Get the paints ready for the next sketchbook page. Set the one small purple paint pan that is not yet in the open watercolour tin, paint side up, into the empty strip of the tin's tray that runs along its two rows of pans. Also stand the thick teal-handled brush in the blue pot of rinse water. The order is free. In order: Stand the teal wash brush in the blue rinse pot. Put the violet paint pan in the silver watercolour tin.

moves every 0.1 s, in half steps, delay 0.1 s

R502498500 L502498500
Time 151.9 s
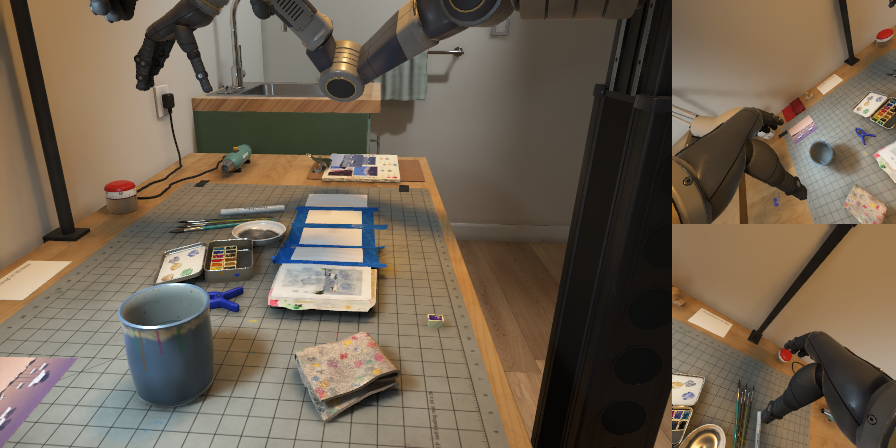C521 R432518468498600498401498517096t515488623i521606624m504606625r487607622l472604602e505515506 L472493360501600500600499492096t515512623i521394624m504394625r487393622l472396602e524472290

Rm500498500
Ri498500500m500481499r500489501l500498501
R502500502i496500500m500456485r500458494l502476507
Ri495500500m502444462r502436467l506446496
Rm502457456r503448447l507438468
Ri498500500m502481467r502476454l504461454
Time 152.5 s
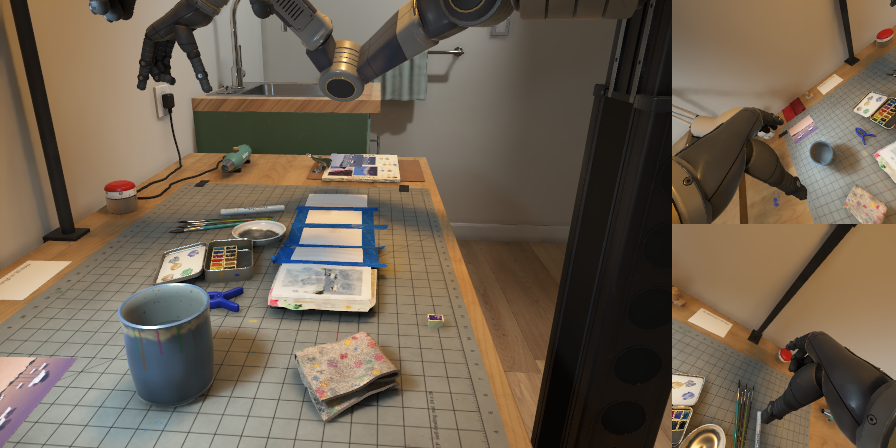C521 R432519468498600498401498517081t515488623i518606624m504563611r488565615l474579609e505515506 L472493360501600500600499492096t515512623i521394624m504394625r487393622l472396602e524472290

Rr501496475l502487462
Rm500499493r500500493l500501484
Rt500501500i499499500m500500496r500500496l501500495
R506508501498504502500t500509501i499491501l501500497
R508520503496512504500t500512501i500489501r500500499
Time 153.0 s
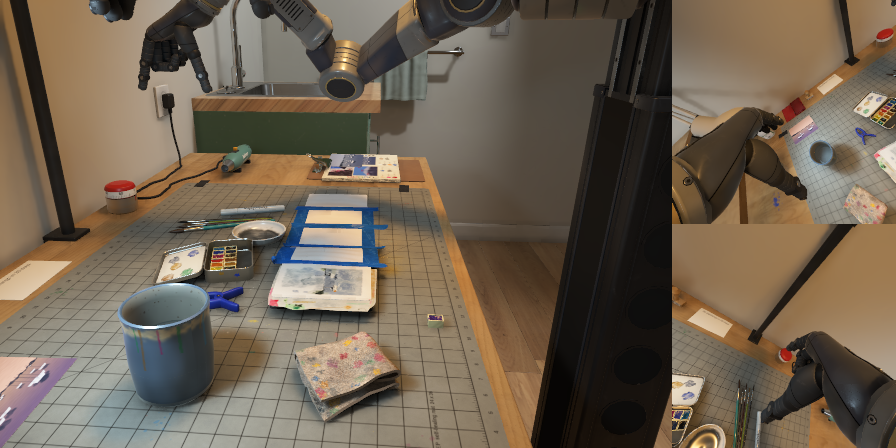C521 R432519468498600498402498517070t515489623i515604624m506544575r490540567l479539561e505515506 L472493360501600500600499492096t515512623i521394624m504394625r487393622l472396602e524472290

R513536505497522506500t500514500i500485497l500500499
R517550504495528509500t500512494i500487490
R519556506493532511500t500513487i501485483
R519558506493532511500t500512484i501489486
R519558506493532511500t501510487i502490492
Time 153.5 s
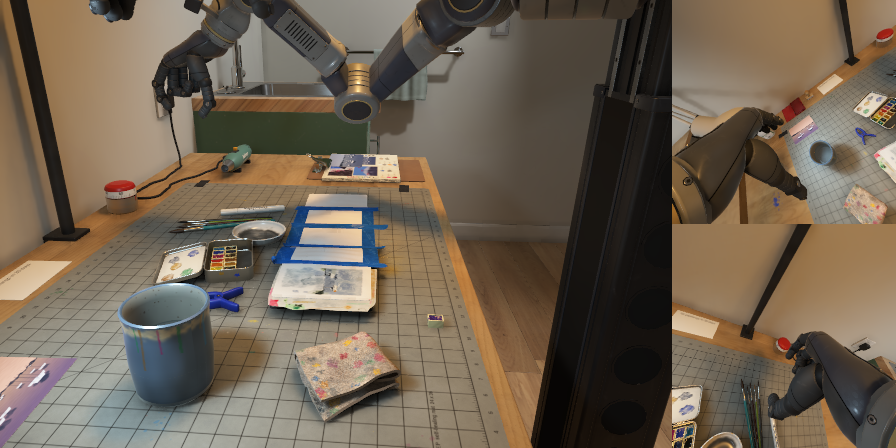C521 R435531469489599495409492540037t515510616i516580612m506544575r490540566l479539560e512526504 L472493360501600500600499492096t515512623i521394624m504394625r487393622l472396602e524472290

R519558506493534511500t501513493i501490498e539544486
R519558506493534511500i501488500
R519558504493532511500t501512499i501489500
R519560504493532509500t501507500i501495500
R519560506493532509500t501505500i501496500
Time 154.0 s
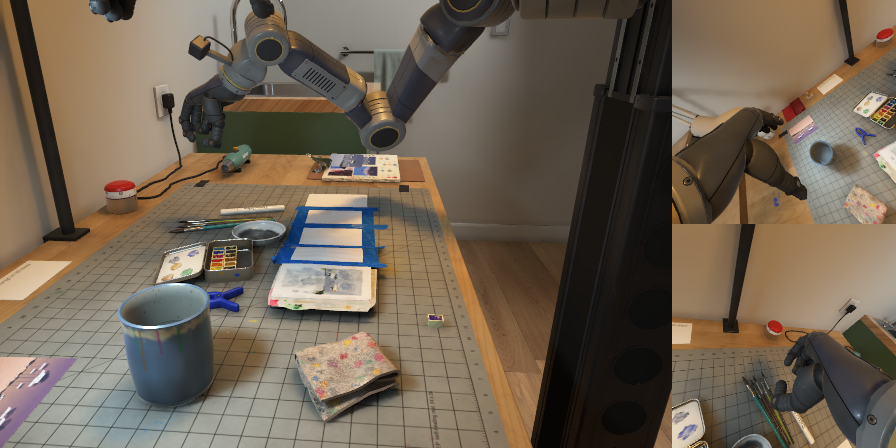C521 R439547470477597493427488567012t517527606i518564608m506544575r490540566l479539560e523539499 L472493360501600500600499492096t515512623i521394624m504394625r487393622l472396602e524472290

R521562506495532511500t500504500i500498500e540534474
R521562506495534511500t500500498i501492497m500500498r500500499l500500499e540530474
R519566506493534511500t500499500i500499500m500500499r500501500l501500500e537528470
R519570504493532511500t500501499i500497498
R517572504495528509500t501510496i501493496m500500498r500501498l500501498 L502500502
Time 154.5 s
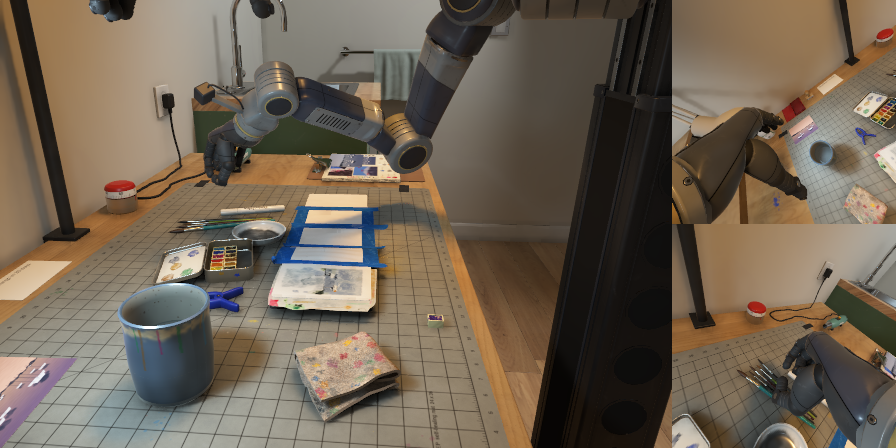C521 R444565471466594496453487587006t517530606i518559607m506544573r490540566l479539559e535549491 L472493360501600500600499492096t515512623i521394624m504394625r487393622l472396602e524472290

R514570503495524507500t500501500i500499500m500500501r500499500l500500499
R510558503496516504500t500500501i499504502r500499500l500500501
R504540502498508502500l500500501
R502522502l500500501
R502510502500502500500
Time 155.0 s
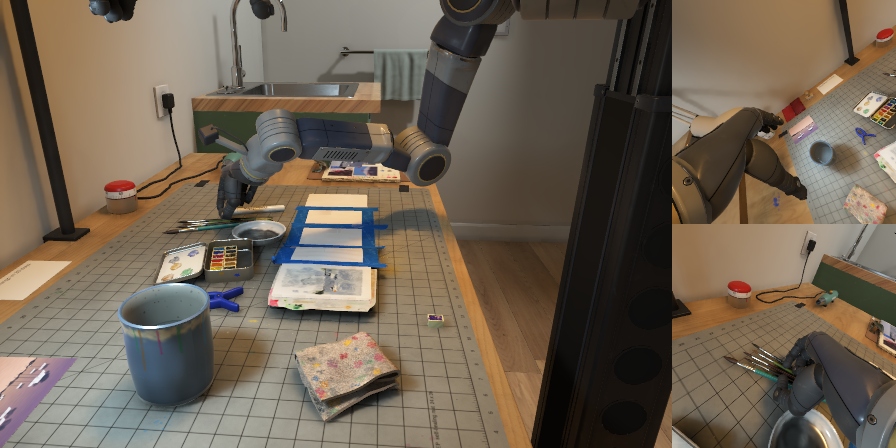C521 R446580472461592499468488594004t517533606i518561608m506544574r490540566l479539560e542553484 L472493360501600500600499492096t515512623i521394624m504394625r487393622l472396602e523472290

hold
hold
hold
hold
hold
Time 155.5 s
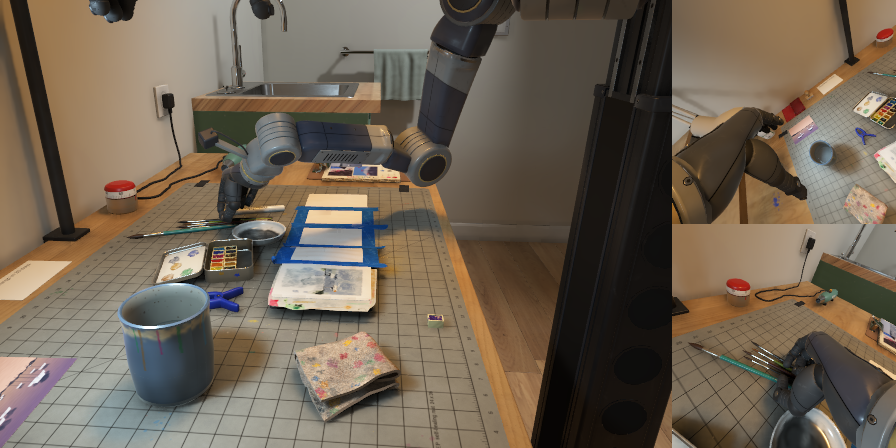C521 R446581472461592499468488594005t517533606i518562608m506544574r490540566l478539560e542553484 L472493360501600500600499492096t515512623i521394624m504394625r487393622l472396602e523472290

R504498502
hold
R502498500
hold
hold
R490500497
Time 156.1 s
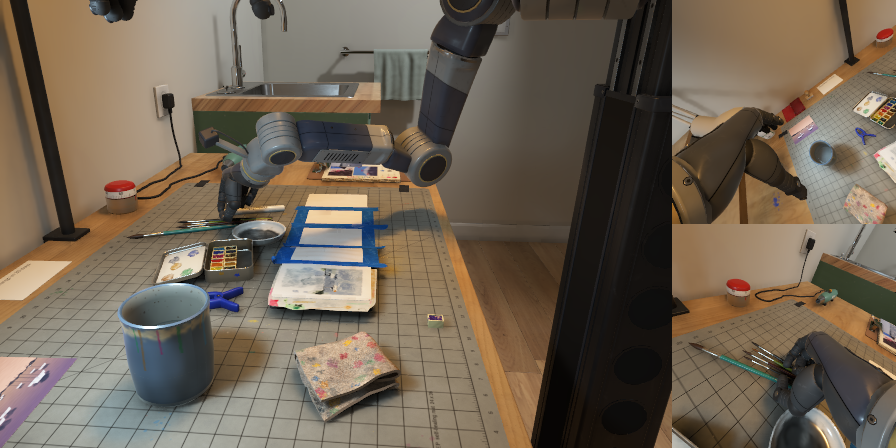C521 R446581472461592499468488594005t517533606i518562608m506544574r490540566l478539560e542553484 L472493360501600500600499492096t515512623i521394624m504394625r487393622l472396602e524472290

R477500490
R464500485e449480513
R454500482498500502500e441476510
R450500479
R454498479
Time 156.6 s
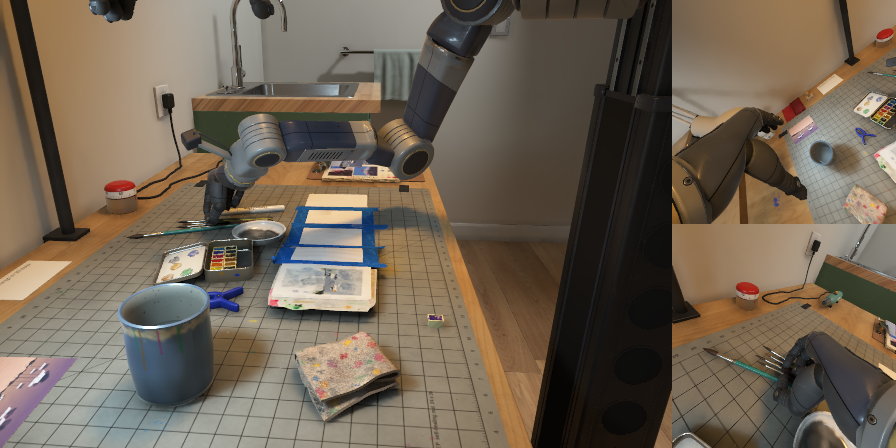C521 R438581469461592499468488594005t517533606i518562608m506544574r490540566l478539560e532550486 L472493360501600500600499492096t515512623i521394624m504394625r487393622l472396602e523472290

R464498483500502500500
R475498488
R487498495
R496498500
hold
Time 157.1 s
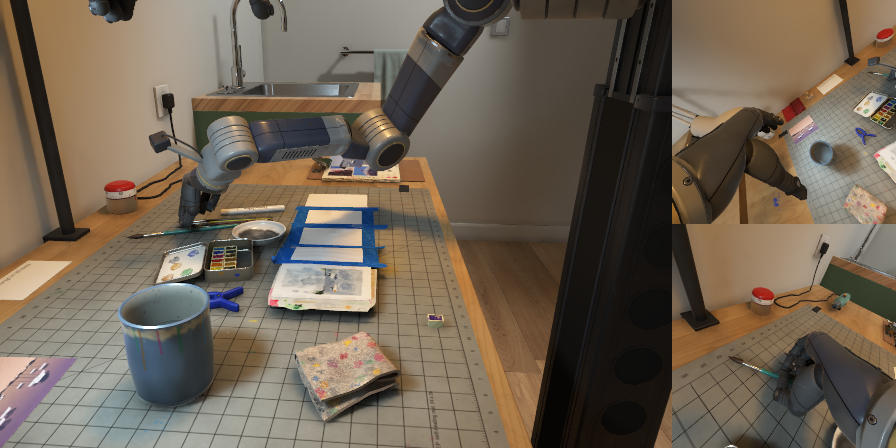C521 R429581465461592499469488594005t517533606i518562608m506544574r490540566l478539560e522545484 L472493360501600500600499492096t515512623i521394624m504394625r487393622l472396602e524472290

hold
R502500500
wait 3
R504508502
R504516502
R504520502
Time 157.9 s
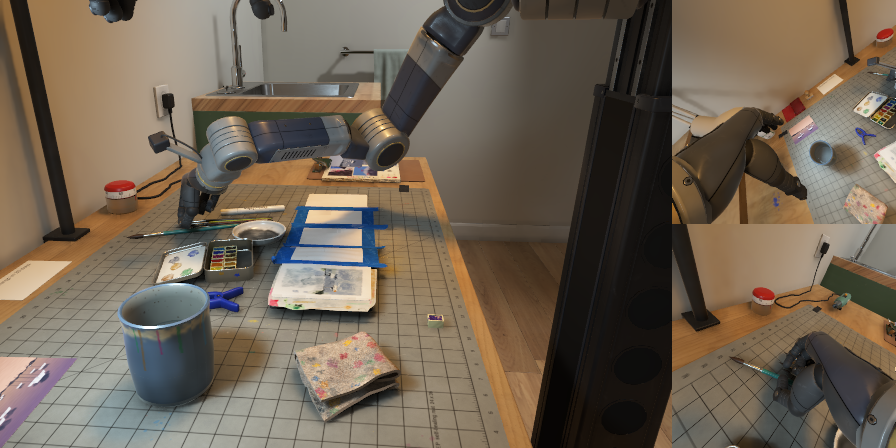C521 R429582465461592499469488594005t517533606i518562608m506544574r490540566l478539560e522545484 L472493360501600500600499492096t515512623i521394624m504394625r487393622l472396602e524472290

R504520502
R506516497
R505510493
R505508491
R503508494
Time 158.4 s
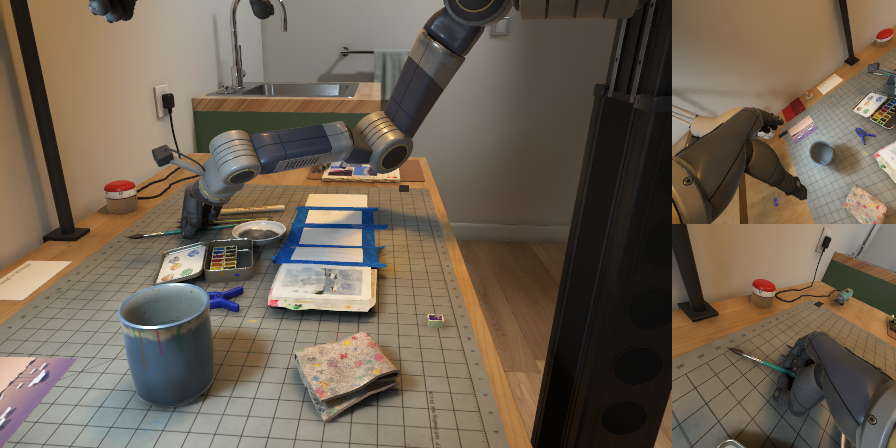C521 R429587464461592499469488594005t517533606i518562608m506544574r490540566l478539560e523546483 L472493360501600500600499492096t515512623i521394624m504394625r487393622l472396602e524472290

R504504496t500499501
hold
Rt500497502
Rt499496503
Rt499501502i500496500
Rt500502502i501495500
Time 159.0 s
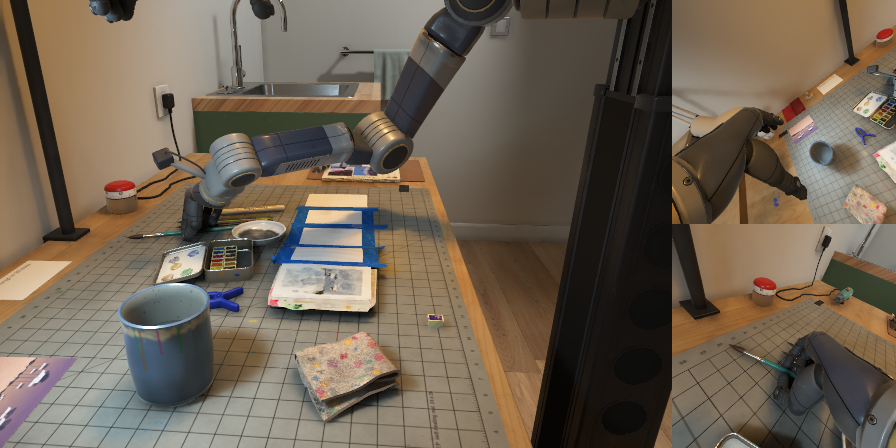C521 R430587463461592499469488594003t518535605i518562608m506544574r490540566l478539560e523547482 L472493360501600500600499492096t515512623i521394624m504394625r487393622l472396602e524472290

Rt500502501i501495500
Rt500502501i501495500
R500504502i500499500
Rt500498500i500498499
Rt500500498i500496497m500500497r500501498l501500497
Rt500500499r500500497
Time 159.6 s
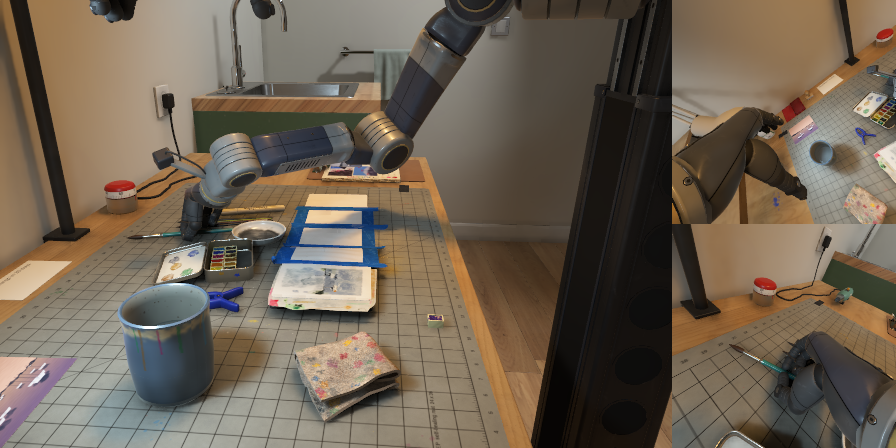C521 R430587463461592499469488594000t518537606i519557608m506544574r490540566l478539560e523546482 L472493360501600500600499492096t515512623i521394624m504394625r487393622l472396602e524472290

Rt500502500m500500497
R502496500i501497499m500500497r500500497l501500497
R500492498m500500497r500500497
R500484500m500500497
R502478502t500501499i500499500m500500497r500501498l500501498
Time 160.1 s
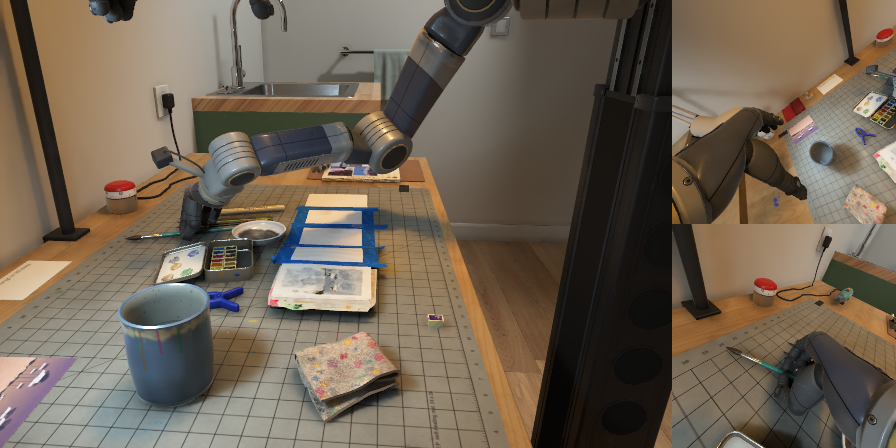C521 R430586463461592499469488594000t518536606i519555607m506544569r490540561l479539555e523546482 L472493360501600500600499492096t515512623i521394624m504394625r487393622l472396602e523472290

R502474502l500501499e491492507 L504498502
R502474502m500500499
R502476502t500502499i500498499m500500501l500500501
R500480502r499501501
R500488500
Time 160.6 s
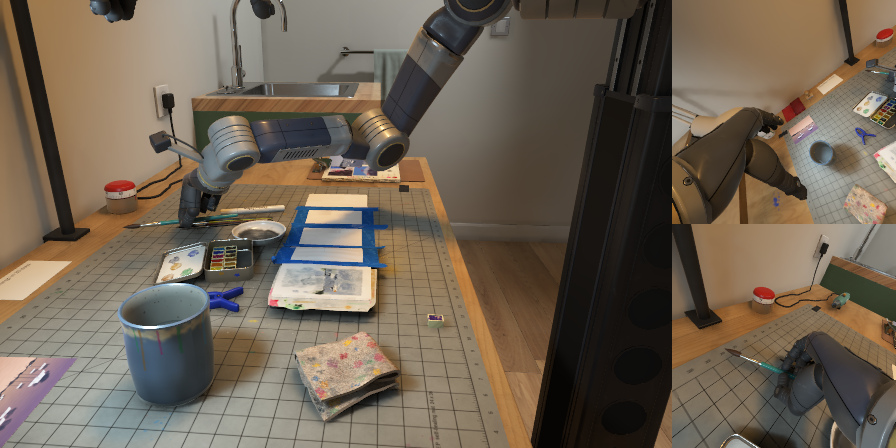C521 R430580463461592499469488594000t518536606i519556608m506544567r490541560l479540554e522545483 L472493360501600500600499492096t515512623i521394624m504394625r487393622l472396602e524472290

R502496500
hold
hold
R504484502
R508468503504496502500
R521462506515490505500
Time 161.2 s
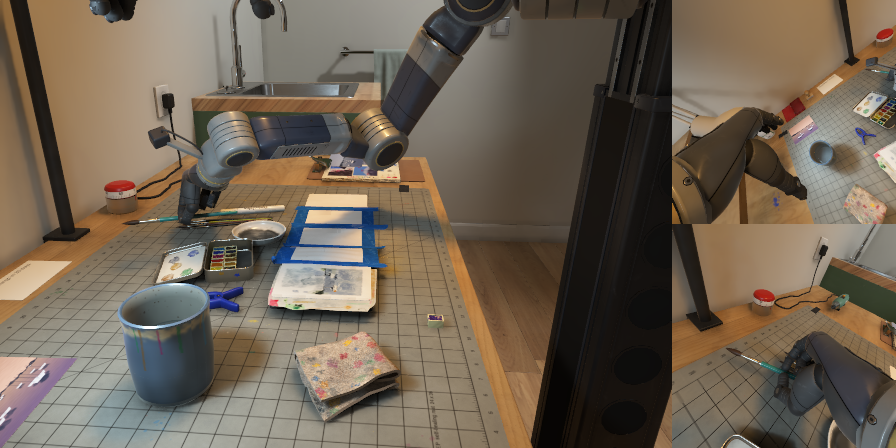C521 R430578463461592499469488594000t518536606i519556608m506544568r490541561l479540555e521545484 L472493360501600500600499492096t515512623i521394624m504394625r487393622l472396602e524472290

R535464505525482508500
R539462504527480509500e536512520
R538464502529480509500
R536466500529478507500
R534466497529478507500
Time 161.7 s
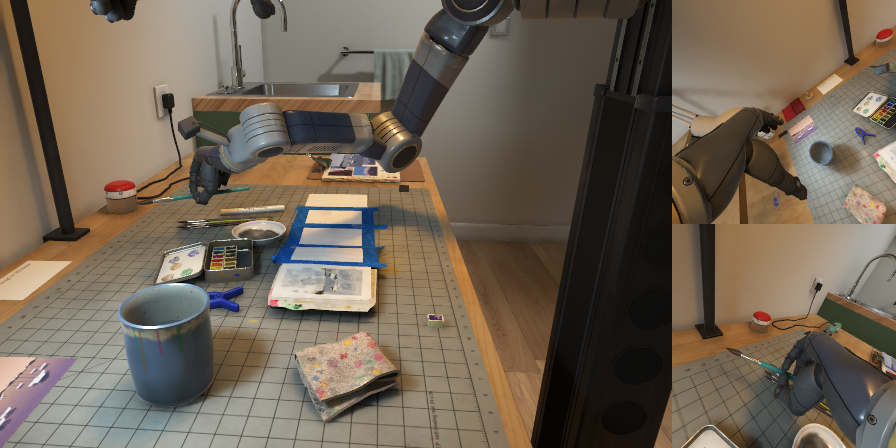C521 R436568464455589510458469586000t518536606i519556608m506544568r490541561l479540555e529548488 L472493360501600500600499492096t515512623i521394624m504394625r487393622l472396602e524472290

R533466491529480505500
R530466483528480503500
R526466477528478503500e508496517
R523468472528478501500e500492518
R518468464528478499500e485490512
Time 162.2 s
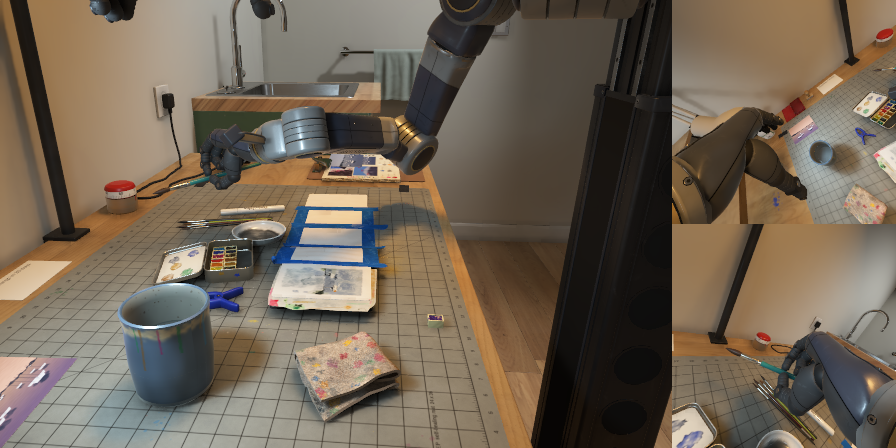C521 R445558461447581524443444561000t518536606i519556608m506544568r490541561l479540555e537549491 L472493360501600500600499492096t515512623i521394624m504394625r487393622l472396602e524472290

R516468454528478495500e472488505
R511470445527478493500e459488494
R506470435525478491500e450486485
R501472432525478491500e445484477
R501470430527478491500e443480472
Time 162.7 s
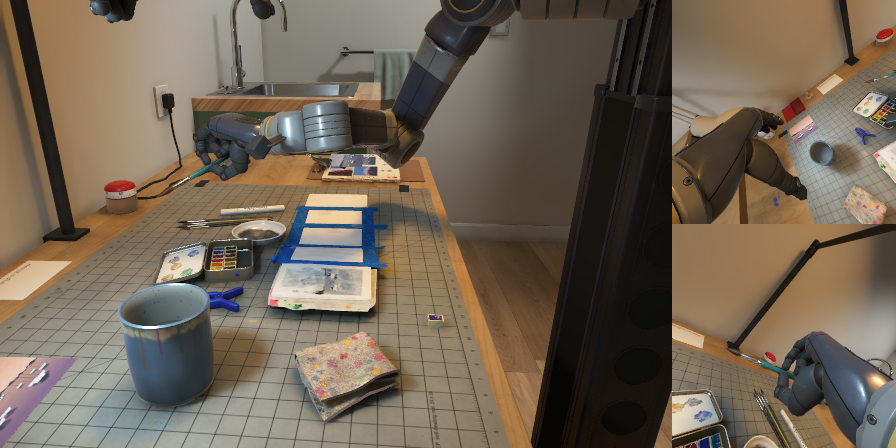C521 R448549447444576534431435531000t518536606i519556608m506544568r490541561l479540555e528546491 L472493360501600500600499492096t515512623i521394624m504394625r487393622l472396602e523472290

R501470430527478489500e440476466
R501472428525478489500e442474464
R503472427525476489500
R503472427525476489500
R503474427523474492500
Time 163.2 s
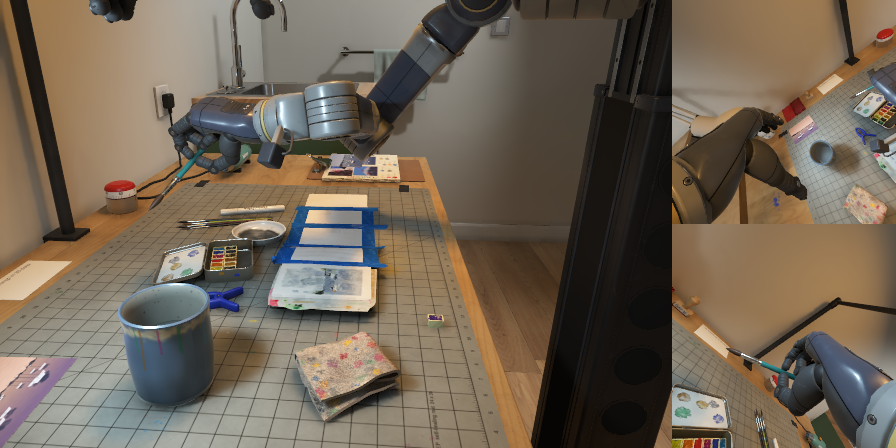C521 R448542427444572541421439499000t518536606i519556608m506544568r490541561l479540555e513540482 L472493360501600500600499492096t515512623i521394624m504394625r487393622l472396602e524472290

R503476425521474492500
R503476425521472490500e460466460
R505476425519470488500e462464462
R505478427517470490500e468468463
R505480425515470490500e472468461
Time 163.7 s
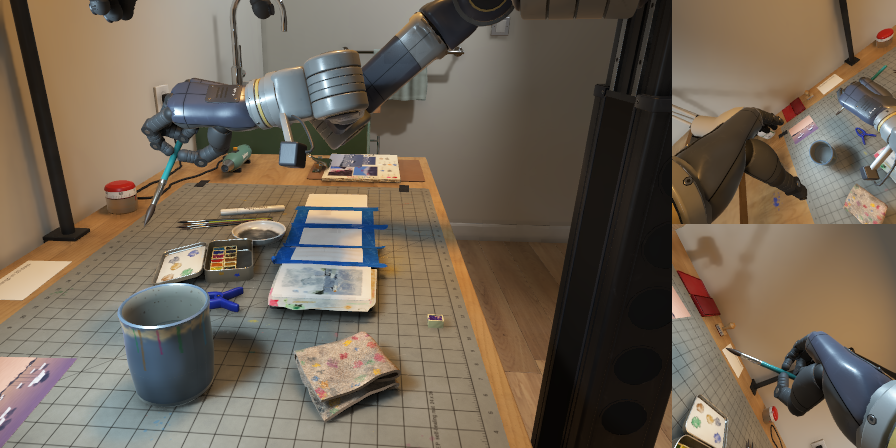C521 R448535406440569541420451467000t518536606i519556608m506544568r490541561l479540555e501531471 L472493360501600500600499492096t515512623i521394624m504394625r487393622l472396602e524472290

R505478425515470488500
R505478425515470488500
R505480427515470488500
R505480427515468490500
R505480427515468490500
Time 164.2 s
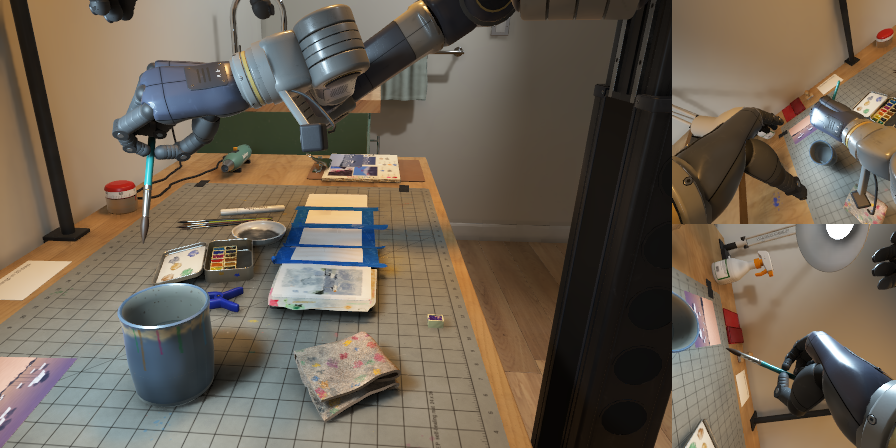C521 R448530385437570535429467438000t518536606i519556608m506544568r490541561l479540555e495523459 L472493360501600500600499492096t515512623i521394624m504394625r487393622l472396602e523472290

R505484427515470488500r500500499e484460459
R504502437517470490500t500503499i500497499m500500499l500500499
R503522451515472492500r500501498
R503530474510480495500t500504499m500501498r500501498l500501498
R503526492506490497500i501496498m500501498
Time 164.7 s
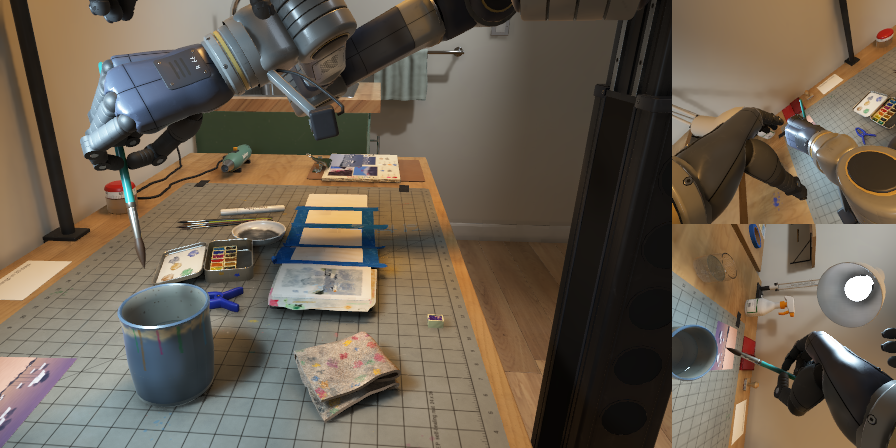C521 R449530366435571528447484417000t518536606i519555608m506544567r490541560l478540554e492515450 L472493359501600500600499492096t515512623i521394624m504394625r487393622l472396602e523472290

R502516502502496500500
R502506502t500502499i500497499m500499500l501500500
R502502502m500499502r500500501l501499501
R502500502500500500500
Rm500500502r500499502
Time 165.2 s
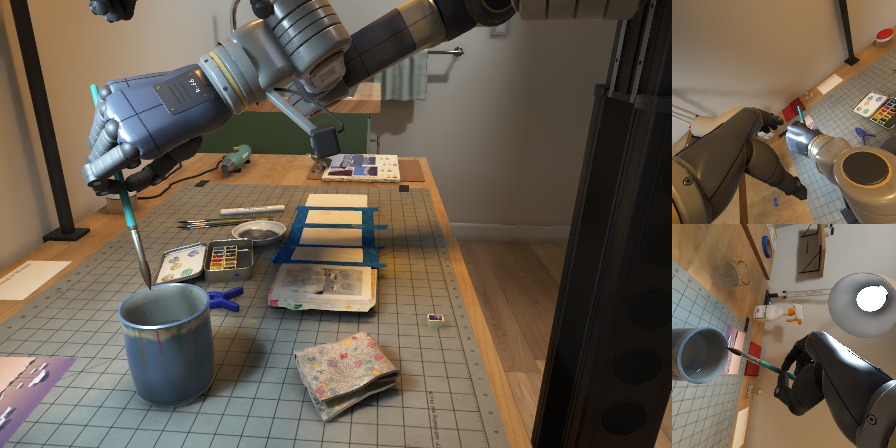C521 R449534365435571527451487414000t518537606i519555609m506544566r490542558l479541553e492516450 L472493360501600500600499492096t515512623i521394624m504394625r487393622l472396602e523472290

hold
hold
hold
R504512498
R505530493
R509546489
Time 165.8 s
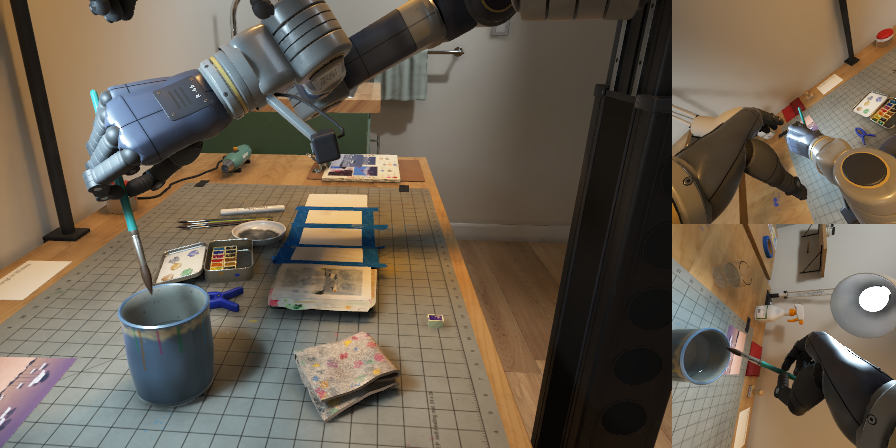C521 R449536364435571527451487414000t518537606i519555609m506544567r490541560l479540554e493516450 L472493360501600500600499492096t515512623i521394624m504394625r487393622l472396602e523472290

R511552487
R511556487
R507556489e511514493
R506554495
R504550500
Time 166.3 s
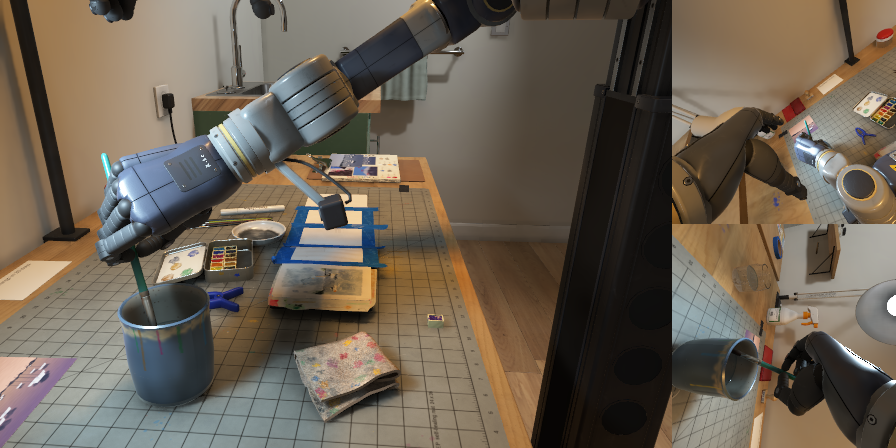C521 R451551361435571527451487414000t518537606i519555609m506544567r490541560l479540554e496522448 L472493360501600500600499492096t515512623i521394624m504394625r487393622l472396602e523472290

R504544500
R502534500
R502522502
R502512502
R502506504
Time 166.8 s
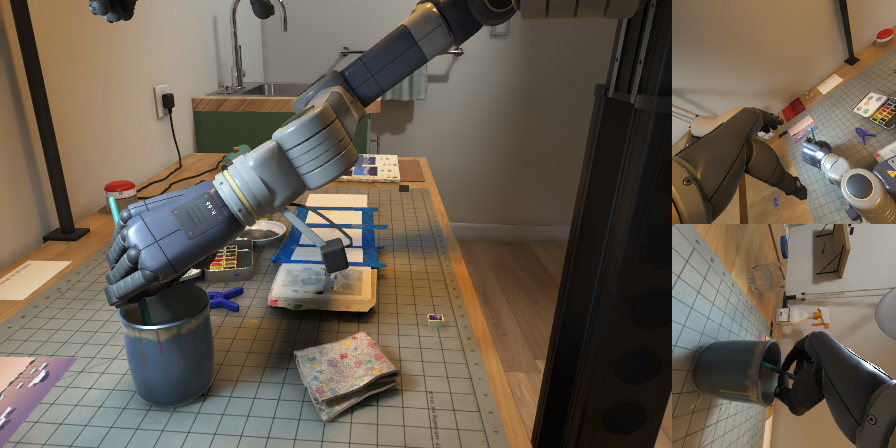C521 R451560361435571527451487414000t518537606i519555609m506544567r490541560l479540554e499526448 L472493360501600500600499492096t515512623i521394624m504394625r487393622l472396602e523472290

hold
R500498502
hold
Rt500502499i500498499l500500501
Rt500501500i500499500l500500501
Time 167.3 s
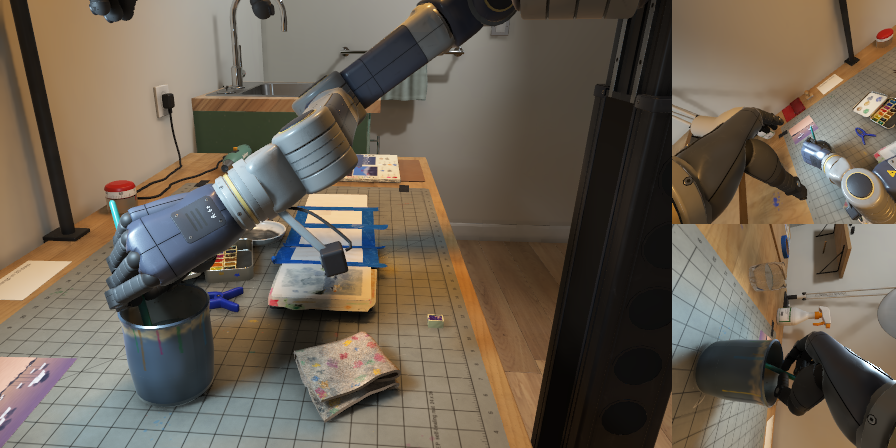C521 R451561361435571527451487414000t518537606i519555609m506544567r490541560l479540554e499526448 L472493360501600500600499492096t515512623i521394624m504394625r487393622l472396602e523472290

Rt500499500i500501500l500500499
Rt500497500i500502500l500500499
Rt500496501i500504500
Rt500494500i499508500m500500501r500500501l500500501
Rt499489500i498513499m500499503r500500502l501499503
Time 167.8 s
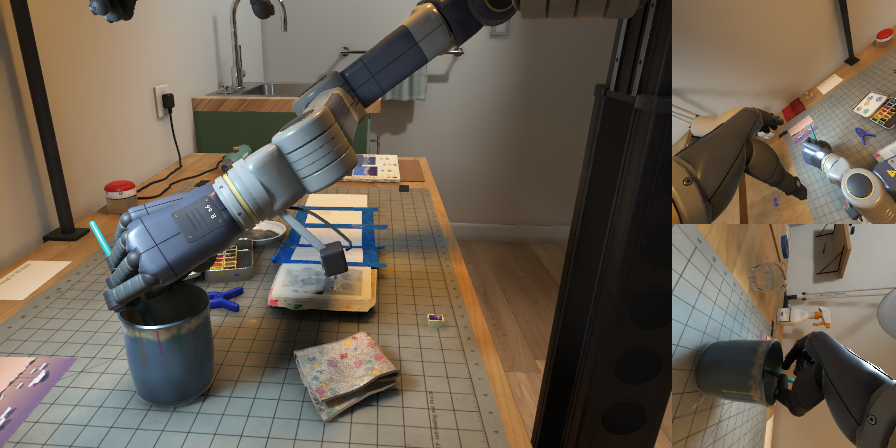C521 R451561361435571527451487414002t518534607i519558609m506544568r490541560l478540554e499526448 L472493360501600500600499492096t515512623i521394624m504394625r487393622l472396602e523472290

Rm500500505r500500503l501499504
Rm500500505l501499504
Rt500498500r500500502l500500502
R504496502m500500502r500500502l500500502
R508486499
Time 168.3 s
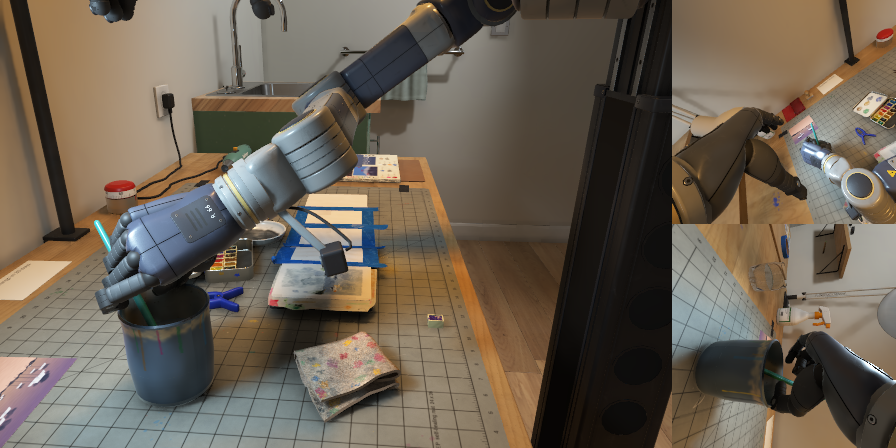C521 R451561361435571527451487414018t517524606i517570608m506543573r490541564l479539558e499526448 L472493360501600500600499492096t515512623i521394624m504394625r487393622l472396602e523472290

R514474497
R528460497500498498500r500499501
R542454500500496496500e492488499
R562474516499492488500e496500519
R579500530498488478500e506520538
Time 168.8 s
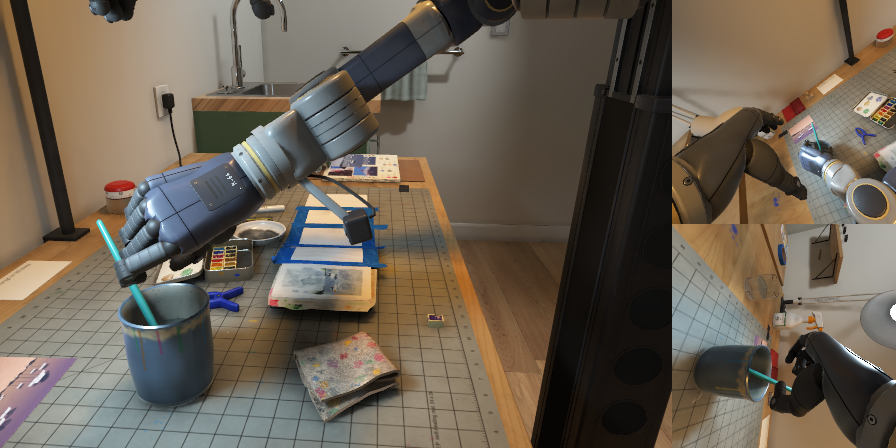C521 R458553360436573525453488413018t517524606i517570608m506543574r490540566l479539559e498524448 L472493360501600500600499492096t515512623i521394624m504394625r487393622l472396602e523472290

R588514537495486474500e513532547
R590518539497484472500e517534547
R593520541497484472500e521532546
R593520541497484472500
R590520539497484472500
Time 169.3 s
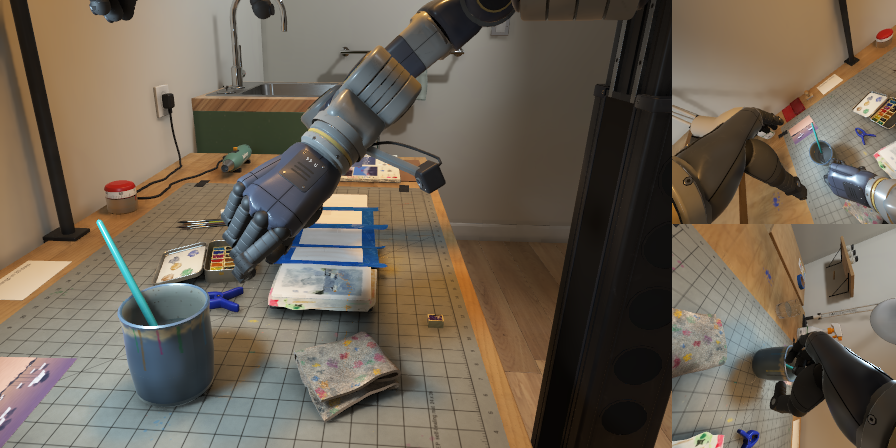C521 R483558370453587514464495407018t517524606i517570608m506543574r490540566l479539559e502532460 L472493360501600500600499492096t515512623i521394624m504394625r487393622l472396602e523472290

R590520539497484472500
R590520539497486472500
R590522537497486472500e536526543
R590526535497484472500e539524544
R588530531497484474500e545526544
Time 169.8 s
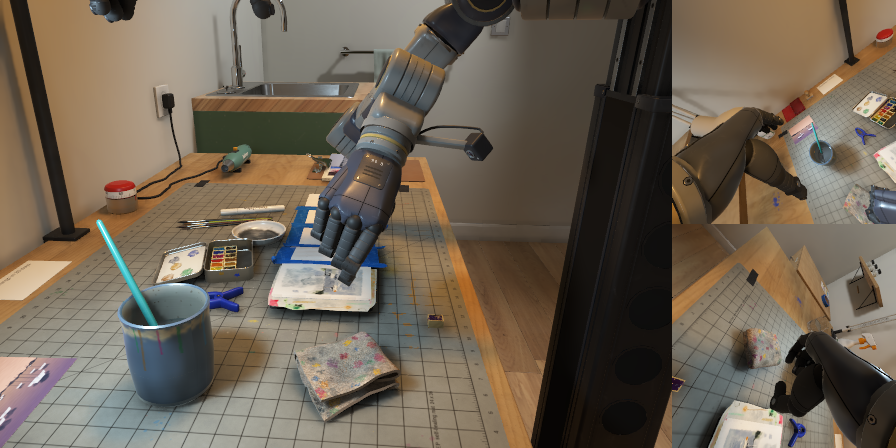C521 R508564379475597505477499403018t517524606i517570608m506543574r490540566l479539559e512541472 L472493360501600500600499492096t515512623i521394624m504394625r487393622l472396602e523472290

R585534530497484474500e547522544
R583536530497486474500e543514546
R570540533498488478500e533504549
R553542531498492484500e519494550
R530536523499494490500e508492535
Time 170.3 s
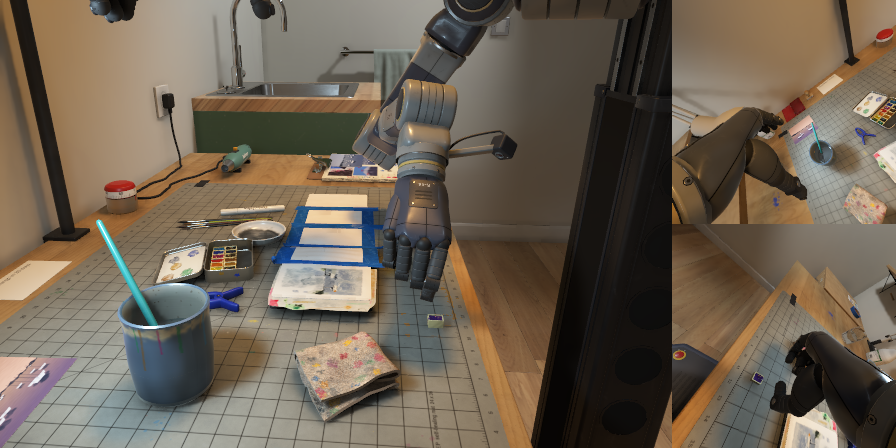C521 R530574387496600500490500400018t517524606i517570608m506543574r490540566l479539559e523546485 L472493360501600501600499492096t515512623i521394624m504394625r487393622l472396602e523472290

R511528513e502494520
R502516504e501496508
R502506502
R502502502
hold
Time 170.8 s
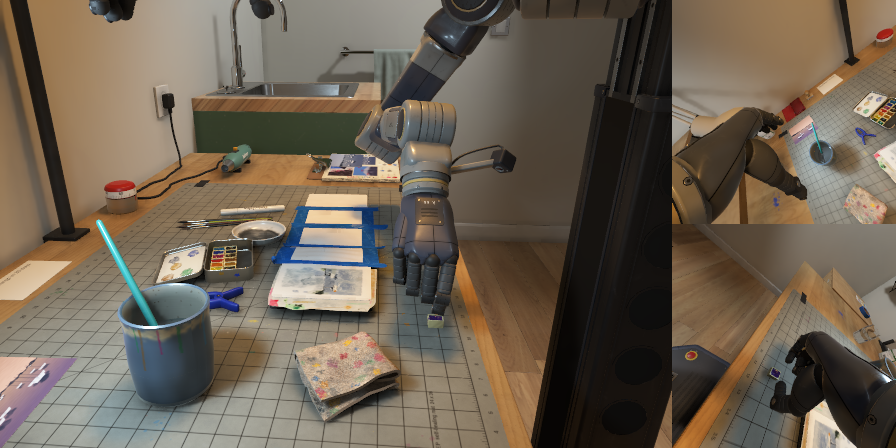C521 R533579389500600500492500400018t517524606i517570608m506543574r490540566l479539559e525544491 L472493360501600500600499492096t515512623i521394624m504394625r487393622l472396602e523472290

hold
hold
R502506500t500502499i500498499
R502516498t500505499i501495499m500500498r500500498l500501499
R502524496500500498500t500502500i500498500m500501500r500501500l501500500
R502526496t500505499i500496499m500500498r500500498l500500498
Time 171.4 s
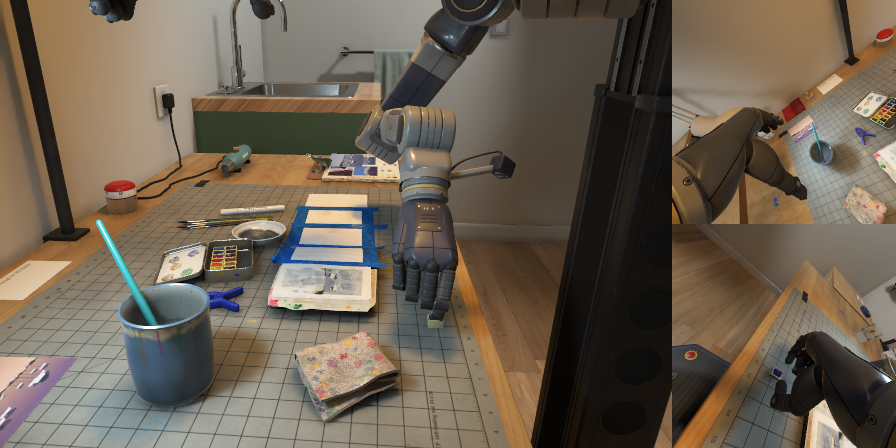C521 R533582389500600500492500400014t517526606i517567607m506543573r490540565l478539559e525544491 L472493360501600500600499492096t515512623i521394624m504394625r487393622l472396602e523472290

R502524498t500498501i500502501m500500501r500500501l500500501
R502518500l500500501
R502512502t500497501
R502508502m500500501
hold
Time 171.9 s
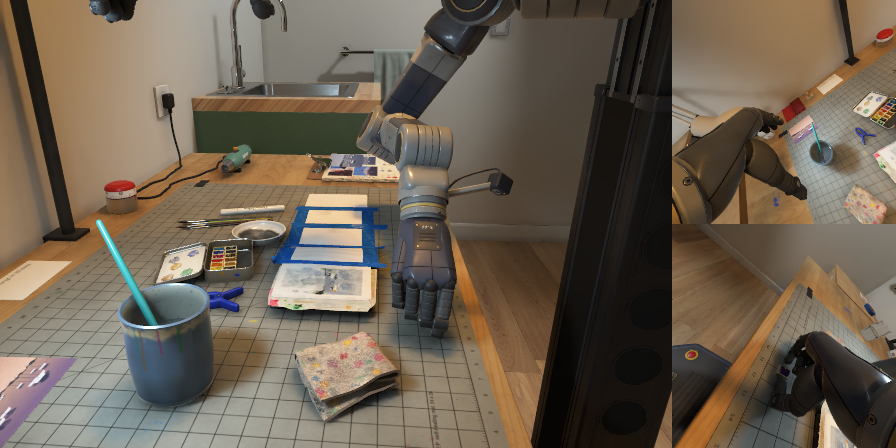C521 R533587388501600500492500400016t517525606i517569608m506543574r490540566l479539560e525544491 L472493360501600500600499492096t515512623i521394624m504394625r487393622l472396602e523472290

R500502502
hold
Ri499500500
Rt500504500i500496500
Rt500505500i500495500
hold
Ri500496501
